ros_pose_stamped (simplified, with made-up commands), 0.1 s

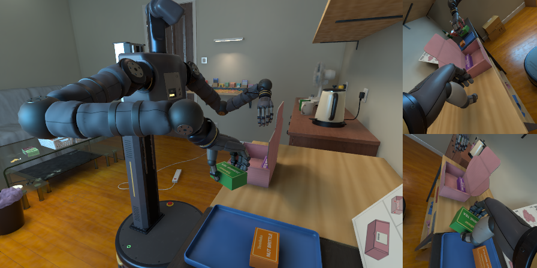R 474 -311 882, 8 15 -99, 45 88 17, 51, tips 15 14 124, 21 80 126, 4 80 125, -12 80 121, -28 77 109. L 474 240 882, 11 -16 -98, -11 98 -17, 28, tips 15 -25 124, 21 -69 125, 4 -68 125, -12 -69 121, -27 -71 109. Base. Camera 631 -799 1154, -41 86 -31, 91 43 -1
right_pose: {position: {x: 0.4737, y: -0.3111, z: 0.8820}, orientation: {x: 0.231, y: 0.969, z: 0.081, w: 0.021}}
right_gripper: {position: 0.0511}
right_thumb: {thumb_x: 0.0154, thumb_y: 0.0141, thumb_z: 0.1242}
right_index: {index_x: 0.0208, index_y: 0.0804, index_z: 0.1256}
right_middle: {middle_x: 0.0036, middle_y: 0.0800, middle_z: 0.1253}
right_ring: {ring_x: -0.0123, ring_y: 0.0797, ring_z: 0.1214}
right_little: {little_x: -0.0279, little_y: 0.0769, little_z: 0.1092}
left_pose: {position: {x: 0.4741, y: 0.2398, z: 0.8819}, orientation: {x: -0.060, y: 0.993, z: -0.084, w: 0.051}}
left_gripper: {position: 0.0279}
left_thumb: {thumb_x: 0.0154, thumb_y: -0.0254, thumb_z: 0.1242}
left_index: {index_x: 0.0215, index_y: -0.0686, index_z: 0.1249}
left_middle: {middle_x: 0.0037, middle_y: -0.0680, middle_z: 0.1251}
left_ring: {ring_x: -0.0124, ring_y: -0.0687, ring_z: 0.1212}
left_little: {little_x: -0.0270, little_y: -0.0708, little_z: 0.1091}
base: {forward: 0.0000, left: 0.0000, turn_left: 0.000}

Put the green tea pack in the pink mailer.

right_pose: {position: {x: 0.4646, y: -0.2449, z: 0.8831}, orientation: {x: 0.149, y: 0.985, z: 0.083, w: 0.011}}
right_gripper: {position: 0.0363}
right_thumb: {thumb_x: 0.0148, thumb_y: 0.0263, thumb_z: 0.1225}
right_index: {index_x: 0.0207, index_y: 0.0746, index_z: 0.1253}
right_middle: {middle_x: 0.0046, middle_y: 0.0760, middle_z: 0.1243}
right_ring: {ring_x: -0.0127, ring_y: 0.0782, ring_z: 0.1218}
right_little: {little_x: -0.0280, little_y: 0.0767, little_z: 0.1092}
left_pose: {position: {x: 0.4745, y: 0.2397, z: 0.8817}, orientation: {x: -0.060, y: 0.993, z: -0.084, w: 0.051}}
left_gripper: {position: 0.0280}
left_thumb: {thumb_x: 0.0153, thumb_y: -0.0253, thumb_z: 0.1242}
left_index: {index_x: 0.0214, index_y: -0.0687, index_z: 0.1249}
left_ring: {ring_x: -0.0124, ring_y: -0.0684, ring_z: 0.1211}
left_little: {little_x: -0.0270, little_y: -0.0710, little_z: 0.1091}
